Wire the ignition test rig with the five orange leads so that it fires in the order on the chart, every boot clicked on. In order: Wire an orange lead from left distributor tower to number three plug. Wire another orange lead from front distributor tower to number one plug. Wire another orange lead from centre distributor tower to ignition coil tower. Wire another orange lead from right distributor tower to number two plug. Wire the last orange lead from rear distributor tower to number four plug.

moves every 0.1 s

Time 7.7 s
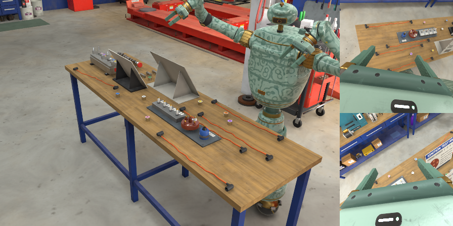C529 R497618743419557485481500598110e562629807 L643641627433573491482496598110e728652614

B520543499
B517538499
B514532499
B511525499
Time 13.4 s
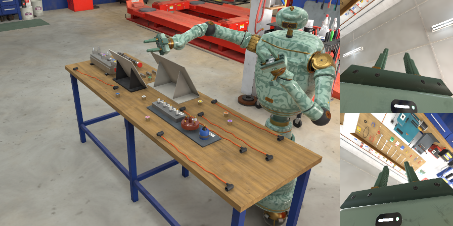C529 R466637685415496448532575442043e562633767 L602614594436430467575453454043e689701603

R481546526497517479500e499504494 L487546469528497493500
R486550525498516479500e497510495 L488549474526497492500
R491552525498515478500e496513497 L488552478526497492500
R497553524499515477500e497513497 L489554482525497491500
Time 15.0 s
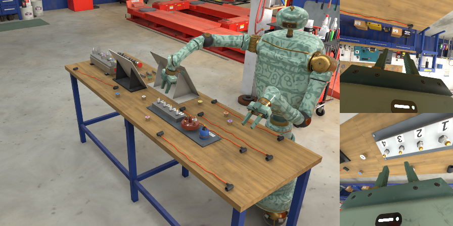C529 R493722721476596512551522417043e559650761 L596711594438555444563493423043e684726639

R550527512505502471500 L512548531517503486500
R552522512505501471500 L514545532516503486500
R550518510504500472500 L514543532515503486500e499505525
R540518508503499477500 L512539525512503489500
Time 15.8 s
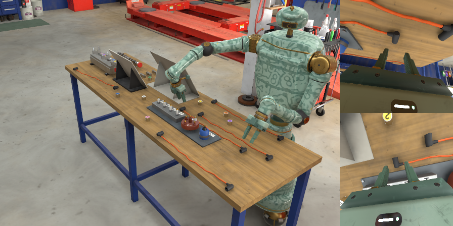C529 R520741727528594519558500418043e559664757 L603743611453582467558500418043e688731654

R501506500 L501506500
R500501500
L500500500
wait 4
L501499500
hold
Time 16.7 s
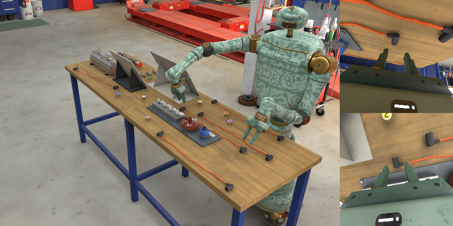C529 R520742727528594519558500418043e559665756 L603743610453582467558500418043e689731653

hold
R501502501 L499502500
R501507502 L497506500
R502517504 L494513500
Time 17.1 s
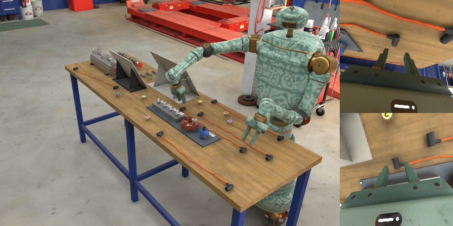C529 R520744727528594519558500418043e560665756 L602745610453582467558500418043e689731653

R504524505501500500500 L492519500
R504524505 L492520499
R504520504 L493517497501500500500
R504518503 L494515496
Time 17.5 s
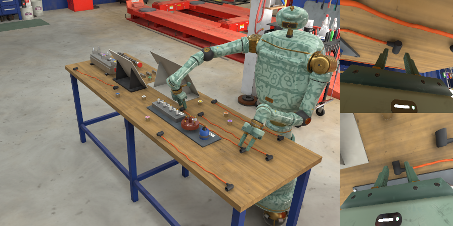C529 R522755729528594520558500418043e561672755 L599754610453582467558500418043e689731651

R503515502 L495513497
R503510502 L497509498
R502506501 L499504499
L500502500
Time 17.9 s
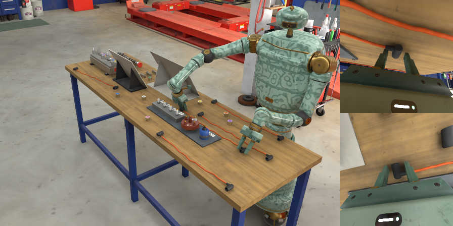C529 R523759730528594520558500418043e561675755 L597758609453582467558500418043e689730649

Le501500496
hold
hold
R500499501500500500460 L499500499500500500460
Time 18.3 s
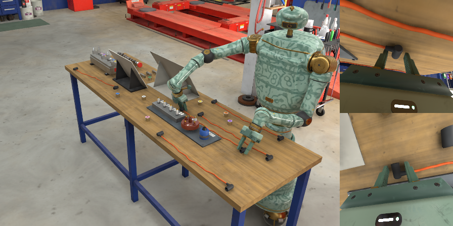C529 R523759730528594520558501418043e561675755 L597758609453582467558500418043e690730648

R500499501500500500460 L498502498500500500460
R501500500500500500460 L499502499500500500469
R501500500500500500490
R500500500500500500490
R500500500500500500490
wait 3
R500498500 L500500500
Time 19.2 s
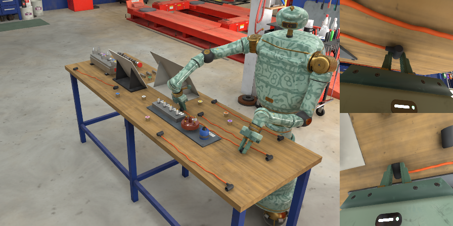C529 R523759730528594520558501418021e561675755 L597758608453582467558500418021e689730648

R500495500 L500497500
R500488500 L500488500
R501479500 L500479500499500500500
R500471500500501502500 L499471502498503499500
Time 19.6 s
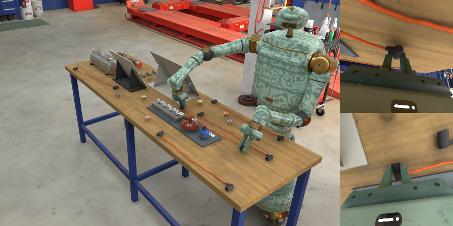C529 R523755730528594520558501419021e560671758 L596755608453582467558500418021e687730649

R498466500500502504500 L497465504496507498500
R495464499500503508500e497470519 L493463509492514496500
R492464499501504512500 L490462513487521494500
R491467498501504514500 L488465515484525493500
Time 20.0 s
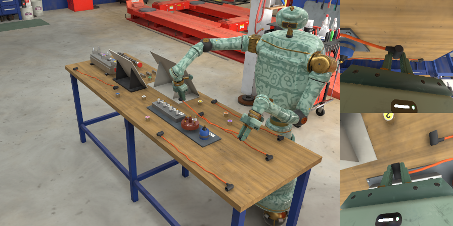C529 R520738729516597520554508416021e559658766 L594737612451581467539486409021e682728647

R490471498500504516500 L487470516483527493500
R489475497499505516500 L486474518483527493500e490490482
R489477497499505516500 L485475520482527493500
R488479497499505516500 L484478521482527492500
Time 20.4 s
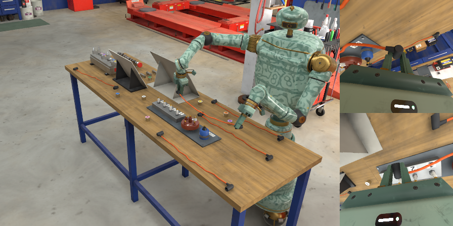C529 R516728728497598519546518413021e560650773 L588726619447577466503462408021e677724640

R488482497498505516500 L484481522482527492500
R488484497497504516500 L483484522482526493500
R487486497497504516500 L483486523481526493500
R487489496497505516500 L483488524480526493500
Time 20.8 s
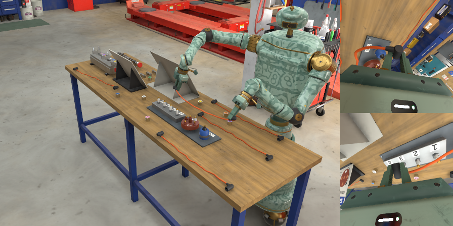C529 R510719727471594516532525409021e561646778 L580718630441574467458437434021e671718635

R487492496497505516500 L482491524480525493500
R487494497496504517500 L482494524480525493500
R487495497496504517500 L482496525480525493500
R487496497495504516500 L482498525480524493500
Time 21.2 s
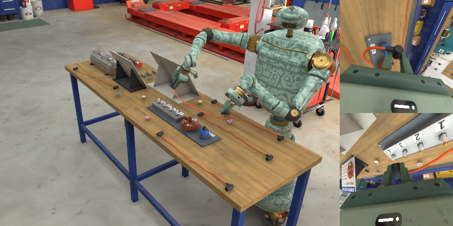C529 R504717725449585514519527406021e561646779 L572715641437570467433429478021e664711631

R487497496495503516500e500500500 L482498524479524493500
R488497496494503516500e500503501 L483498524478524493500
R489496496494503516500e500510504 L484498524478524493500
R489497497494503516500e500514505 L484498523478523493500
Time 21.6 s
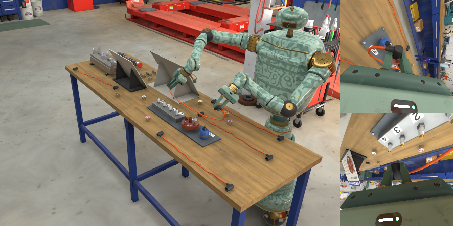C529 R498715723431572510508522403021e561649780 L564715651432566468426438527021e656703629

R489497497493502516500 L484499521478522493500
R490497497493502516500 L485499520477522493500
R491499497493502515500 L487500519477523494500
R492501497493501515500 L488504518477522494500
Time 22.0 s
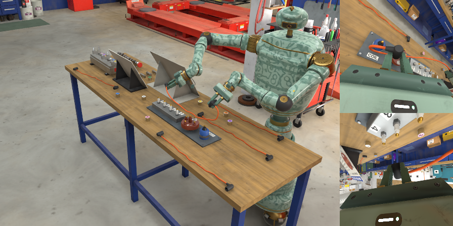C529 R493715722416555506501512401021e561654780 L557715660428562468438464570021e650695629

R493504498493501515500 L489508516477521493500
R494511498493500514500 L491515513479518494500
R496516498494500511500 L493521510483515495500
R498518499496500507500 L496523506489510497500
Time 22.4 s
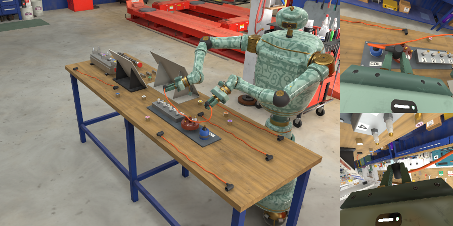C529 R491719721407537502499502400021e561661778 L553722666425558469459495591021e646690631

R500517500498500504500e501517496 L499521503495505499500
R501511500 L501513502
R501505500 L501506501
L501502500500500500500
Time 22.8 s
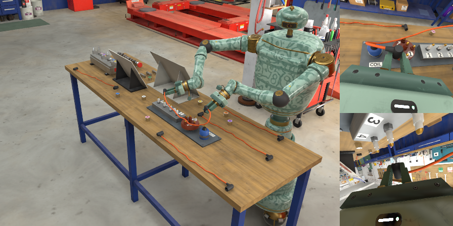C529 R490725720406534501499500400021e561666777 L552728667424557470463500593021e646691632

R500500500
hold
hold
hold
L498501499
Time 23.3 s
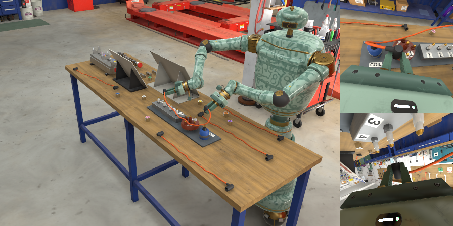C529 R490725720406534501499501400021e561666777 L552729667424557470463500593021e646691632

L495503498
L490506496
L485508495500501499500
L483509494
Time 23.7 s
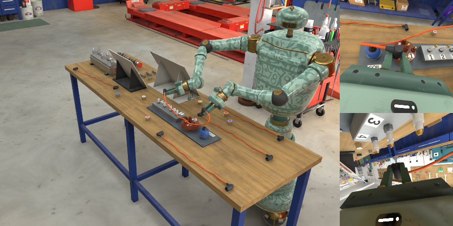C529 R490725720406534501499501400021e561666777 L548731665424558470463500593021e644690634

L483509494
L483509494
L483510494499501500500
L486511495
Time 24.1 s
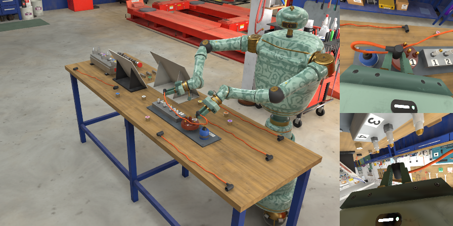C529 R490725720406534501499501400021e561666777 L540736663424558470464501593021e641689640

L489511496
L494511498
L499511499
L501509500
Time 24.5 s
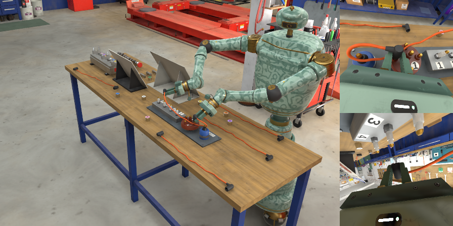C529 R490725720406534501499501400021e561666777 L536741661424558470464501593021e640689645

L501506500
hold
L501501500500500499500
hold
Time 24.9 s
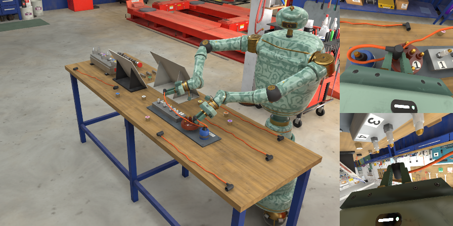C529 R490725720406534501499501400021e561666777 L536742661424558470464502593021e640690646

hold
L501503500
L501506500
L502509500
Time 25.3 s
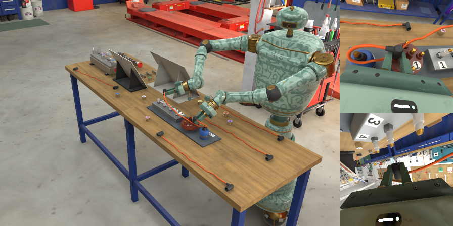C529 R490725721406534501499500400021e561666777 L536743662424558470464502593021e640690647

L502512499501500499500
R500500500 L502513499
L502513499
hold
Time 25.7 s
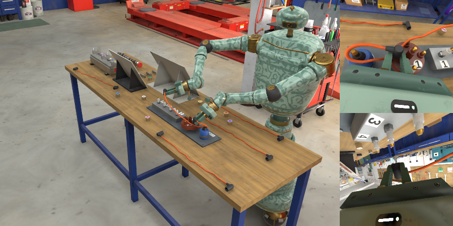C529 R491725721406534501499500400021e561666777 L536745662423557470465502594021e640691648

L502510499
hold
hold
L502506500
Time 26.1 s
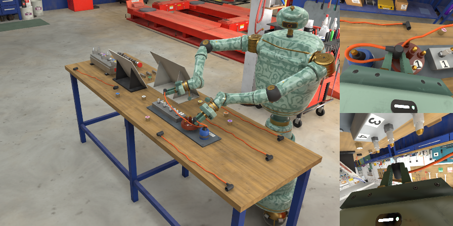C529 R491725721406534501499500400021e561666777 L536745662423557470465502593021e640691648

L501503500
L501500500
L501498500
L501497500
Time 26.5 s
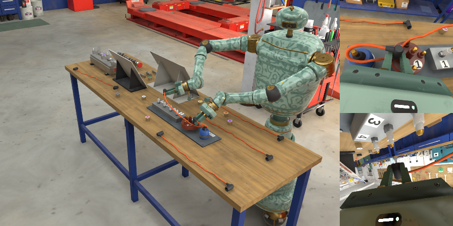C529 R490725721406534501499501400021e561666777 L536745662425559470464502593021e640690647

hold
hold
R501501500 L501499500
R500505500 L501500500
R499511500499500500500
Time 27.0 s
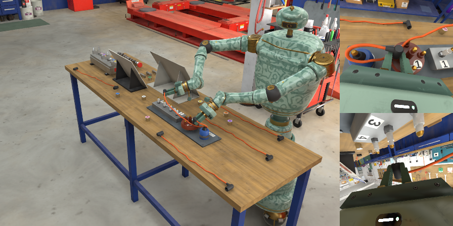C529 R490726720406534501499500400021e561666777 L536745662425559470464502593021e640690647

R499516500 L501501500
R499517500499500501500
R500515500499501501500
R500513500
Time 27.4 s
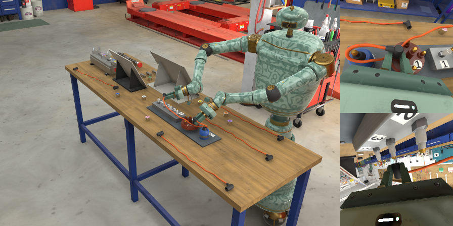C529 R489733720406533501498499400021e561671774 L536745662424558470464502593021e640690647

R500510500
R501508500
R501504500
hold
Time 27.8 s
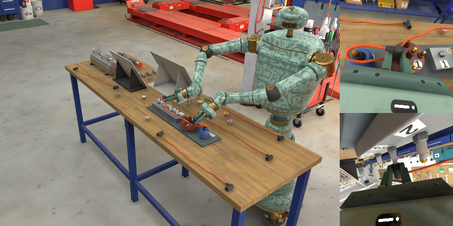C529 R489737720406533502498499400021e562673772 L536745662424558470464502593021e640690647

hold
R501503501
R501506501
R501509501
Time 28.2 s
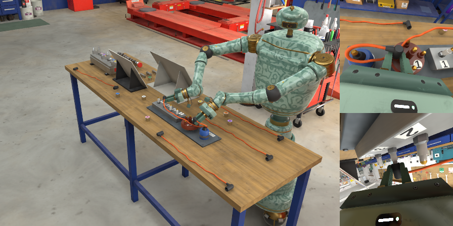C529 R490737720406533501498499400021e562674772 L536745662424558470464502593021e640690648

R501511501
R501512501
R501513501
R501510501
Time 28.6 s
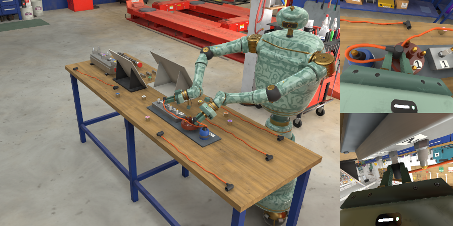C529 R490739720405531502498499400021e562676771 L536745662424558470464502593021e640690648

hold
hold
R501506500
R502502500
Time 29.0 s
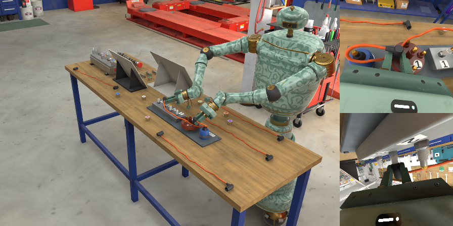C529 R490739720405532502498499400021e562676771 L536745662424558470464502593021e640690648

R502499500
R502497500
hold
hold
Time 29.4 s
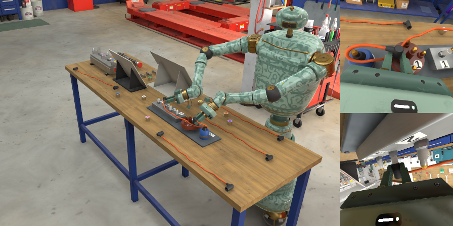C529 R490739720406534502498499400021e562675772 L536745662424558470464502593021e640690647

R502498499 L501498500
R502499500 L501495500
R502500500 L501492500500500500500
L501490500
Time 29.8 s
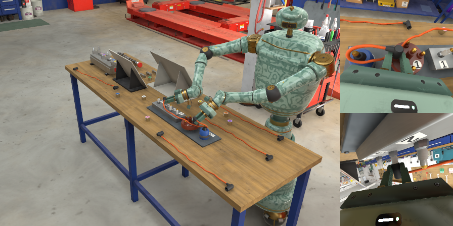C529 R490739720406533502498499400021e562675772 L536743662425559470464502593021e640690647

L501489500
L500491500
L500489500e498493495
L501487501
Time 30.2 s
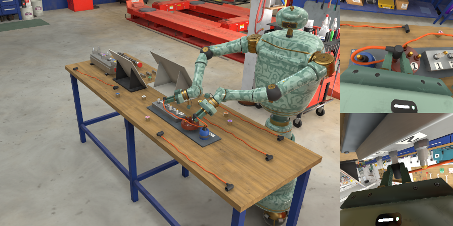C529 R490739720406533502498499400021e562675772 L536738662425558470464502593021e640688644

L501486500
L500483500500501500500
L500473500500505500500
L499462500500508500500
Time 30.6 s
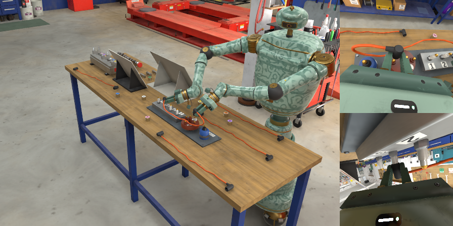C529 R490739720406533502498499400021e562675772 L536728661423559473469502595021e640684640

L499457499500511500500
L497456499500513500500
L491459494500515500500
L486464490501515501500
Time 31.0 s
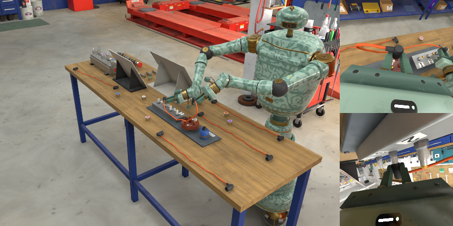C529 R490739720406533502498499400021e562675772 L534712660420559487486502599021e640674630

L487473490501512501500
L492483494500508501500
L497492497
hold
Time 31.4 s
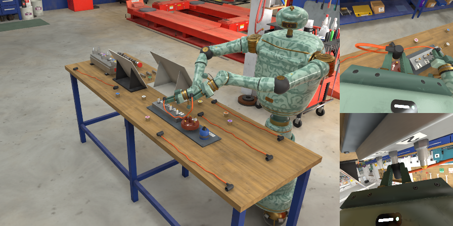C529 R490739720406533502498499400021e562675772 L530705657419558498498502600021e640669627

L500499499500500500500
hold
hold
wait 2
L502500501
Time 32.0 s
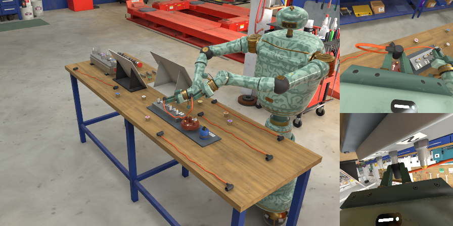C529 R490739720406533502498499400021e562675772 L530705657419558498498502600021e640669627

hold
hold
hold
L500502499
L499507499
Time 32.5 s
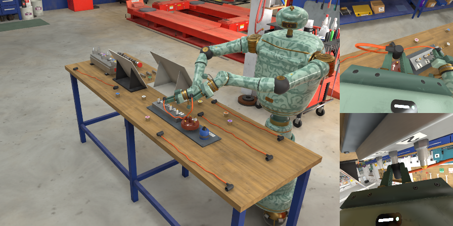C529 R490739720406533502498499400021e562675772 L530706657419558498498502600021e641669627

L497519498500502500500
L495529496
L496533496
L499533498
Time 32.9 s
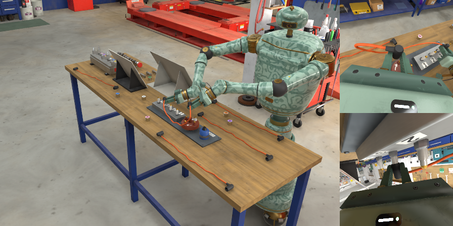C529 R490739720406533502498499400021e562675772 L528719656419559499500501600021e640675630

L502530500499499500500
L504527502499497500500
L505525503500496500500
L506522503500496500500
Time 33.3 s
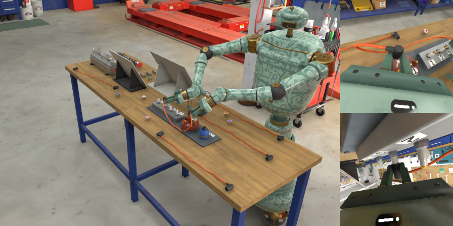C529 R490739720406533502498499400021e562675772 L529731656419559496496502600021e640682634

L504514502500497500500
L502507501500498500500
hold
hold
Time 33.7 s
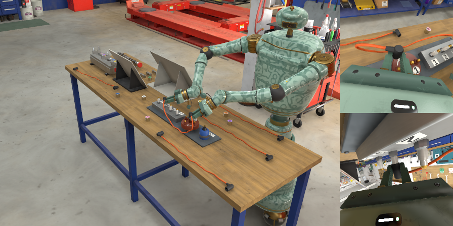C529 R490739720406533502498499400021e562675772 L530734657419559493493502600021e641684636

L501499500
hold
L501500501
L503501502
L506502504
L510505507
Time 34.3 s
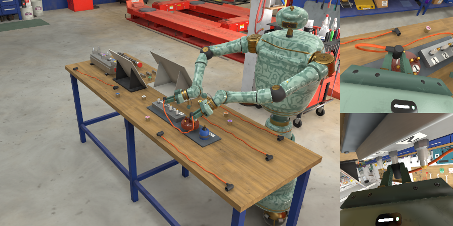C529 R490739720406533502498499400021e562675772 L532735658419559493493502600021e641685636

L513508510501499500500
L513511509
L511512507
L506511504
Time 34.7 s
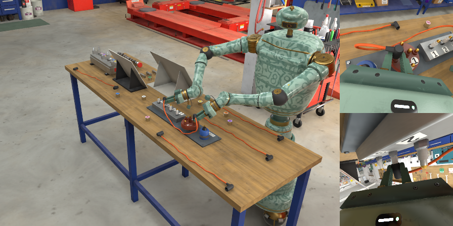C529 R490739720406533502498499400021e562675772 L536740662419559493492501600021e644690634

L502512502500500499500
L501512501
L501511500
L502511500
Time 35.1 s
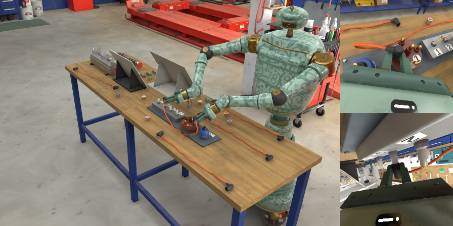C529 R490739720406533502498499400021e562675772 L536744662419559493492501600021e644691636

L502513499
L502514499
L502511499
hold
hold
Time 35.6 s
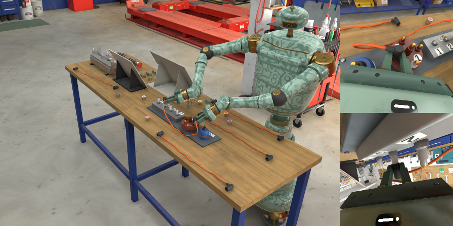C529 R490739720406533501498499400021e562675772 L536745662418557493493501600021e645692637

L502507500
L501503500
L501500501
L501498501
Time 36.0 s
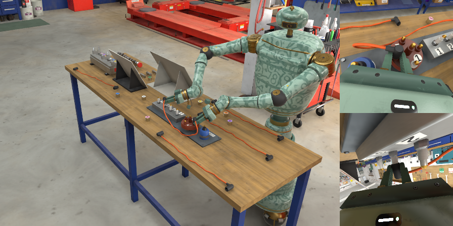C529 R490739720406533502498499400021e562675772 L536745662419559493492501600021e644692637

L501497501
hold
hold
R502499500500500499513 L501498501500500501513
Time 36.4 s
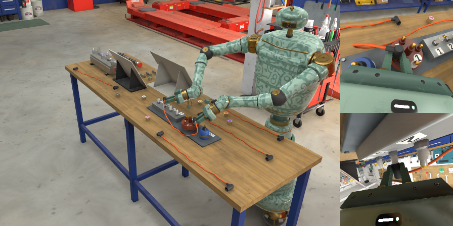C529 R490739720406533502498499400021e562675772 L536745662420560493492501600021e644692637

L501499501
R502498500 L502500500
R503499500 L503499499
R508497500 L507496500
